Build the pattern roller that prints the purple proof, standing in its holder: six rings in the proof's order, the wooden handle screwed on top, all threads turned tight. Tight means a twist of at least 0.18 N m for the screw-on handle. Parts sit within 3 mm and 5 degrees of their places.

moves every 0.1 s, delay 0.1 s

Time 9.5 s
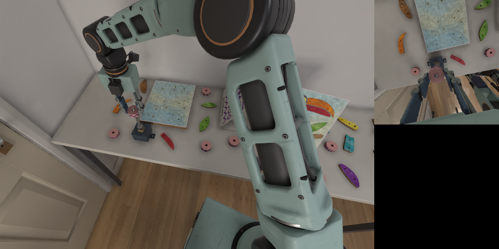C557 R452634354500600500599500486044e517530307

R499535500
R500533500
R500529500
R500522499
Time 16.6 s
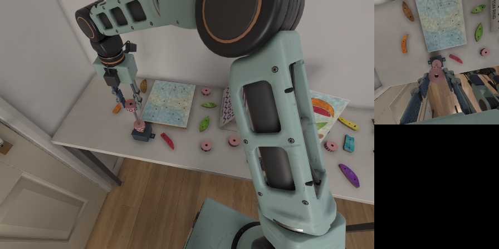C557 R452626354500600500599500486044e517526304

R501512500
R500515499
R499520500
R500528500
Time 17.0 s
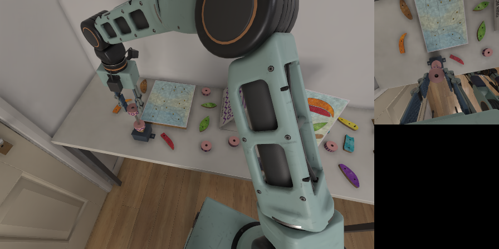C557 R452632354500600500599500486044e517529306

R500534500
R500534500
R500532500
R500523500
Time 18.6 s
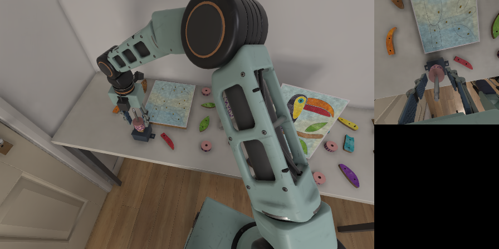C557 R452653354500600500599500486059e513537311

R501469500
R503459499e512482489
R507451497e515478486
R511449496e516477484
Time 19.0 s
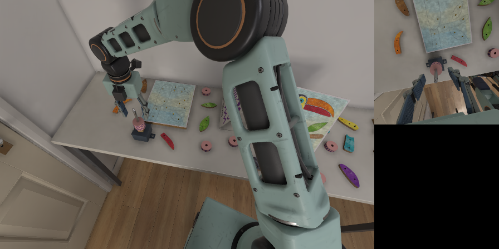C557 R452641354500600500599500486070e516531308

R515450495
R521452494
R526456493
R530459491
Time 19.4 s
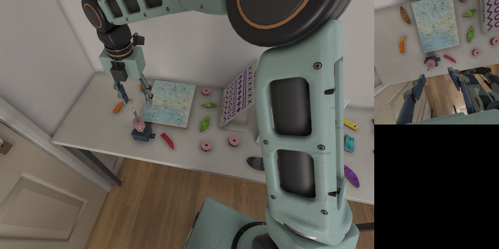C557 R459618352500600500599500486070e524520299

R535462491
R539464490
R541469490
R544472490
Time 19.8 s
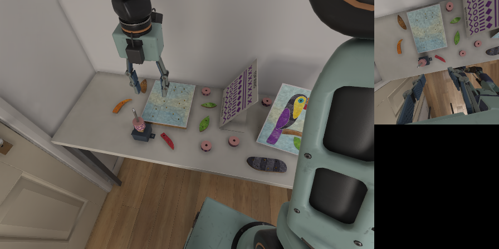C557 R476599347499600500599501486070e534509287

R546475491500499499500
R547478491500497499500
R549482491499495499500
R550485491499495499500
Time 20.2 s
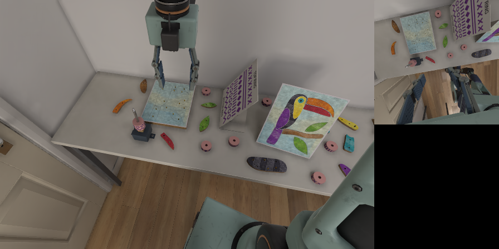C557 R494590344500600501599501488070e541502270

R551488492499495499500
R551490492499494499500
R553493493500494499500
R553496493500494500500
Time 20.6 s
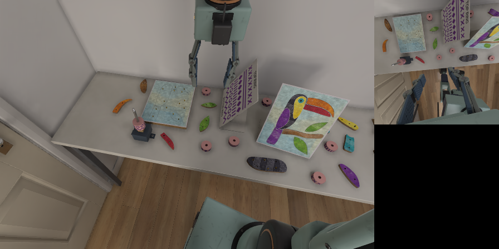C557 R516584340500600500600500496070e542499257

R553499493499494499500
R553501494499494499500
R554503495500494499500
R553506495500495499500
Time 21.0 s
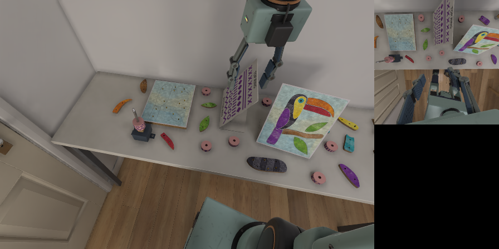C557 R543583336499600500600501507070e542498250

R552508496500495499500
R552511497500494499500
R552513497500494499500
R552515497500494499500
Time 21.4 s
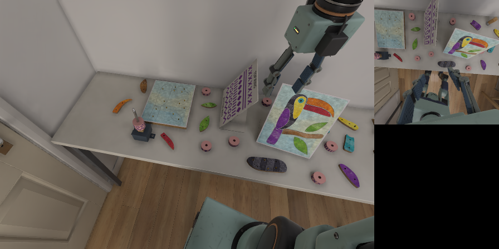C557 R565587334499600500599501515070e544498250

R551517498500495499500
R549519499500495499500
R548521499500494499500
R548523499500494499500
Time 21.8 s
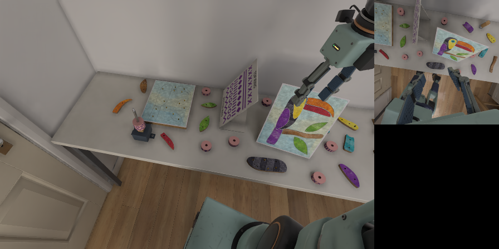C557 R588595333499600500597501523070e551499256

R547525500500495499500
R546527501500495499500
R544528502501494499500e530511516
R544530501501494499500
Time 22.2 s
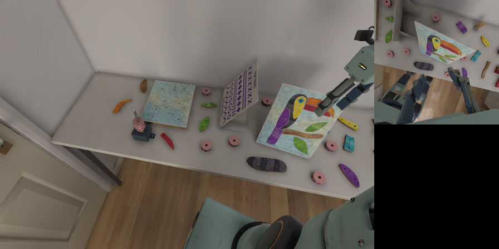C557 R606605333499600499595501531070e561503265

R542531501501495499500
R540533502500495499500
R539535503500494499500
R538538504501494500500
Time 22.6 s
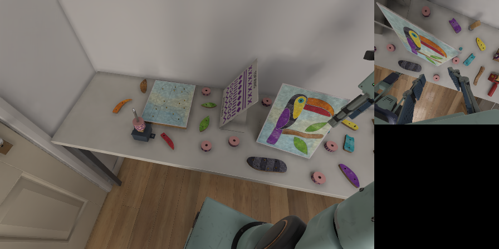C557 R624619334500600499592501539070e576509273

R535540503501495500500
R534541503501495499500
R531541504500494499500
R528544504500494499500
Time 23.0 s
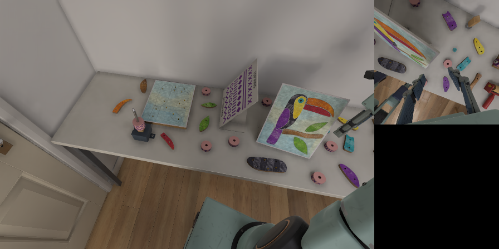C557 R640636335499600500588501547070e590521279

R525547504501495499500
R521546503501495499500
R515542503501495499500
R510537503501495499500
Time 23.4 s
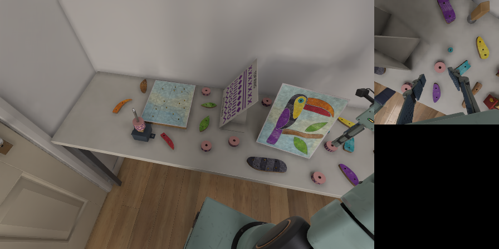C557 R652659336499600500583501555070e603535285

R505527502500496499500
R502518501500497499500
R500508500
hold
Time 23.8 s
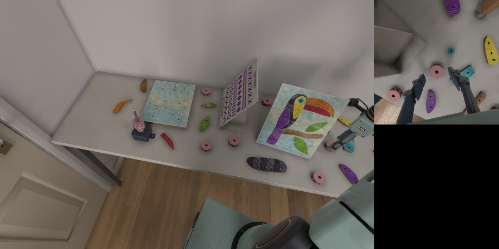C557 R655670337500600500580501560070e607544288

R500499500
hold
R500501501500500500488
R500505501
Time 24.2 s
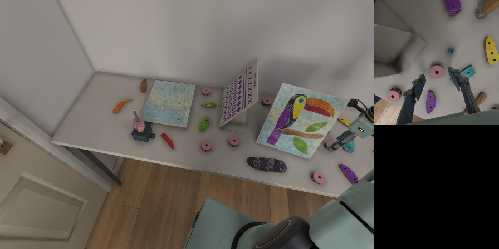C557 R654670337500600500580500560070e607544288

R499510502
R499513501
R500512500
R500508500
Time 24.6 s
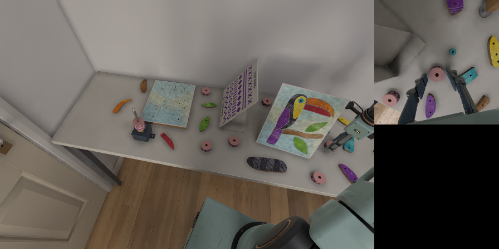C557 R654674337500600500580500560058e608546289

hold
hold
R500500500500500500481
hold
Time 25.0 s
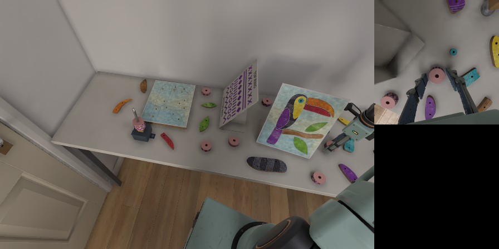C557 R654676338500600500580500560058e609548290

hold
hold
hold
hold
R500498500
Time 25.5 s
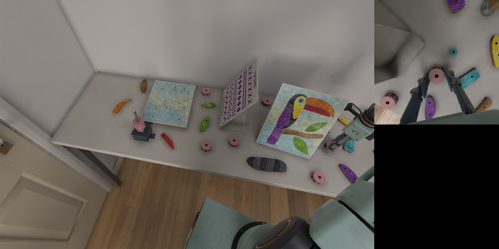C557 R654676338500600500580500560045e609548290

R500492500
R500483500
R499469499
R496458498
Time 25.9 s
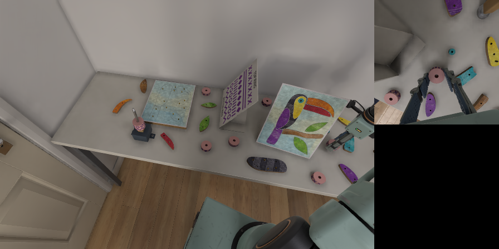C557 R654670338500600500580500560045e608545289

R491450496
R485450494
R477452492
R470458489
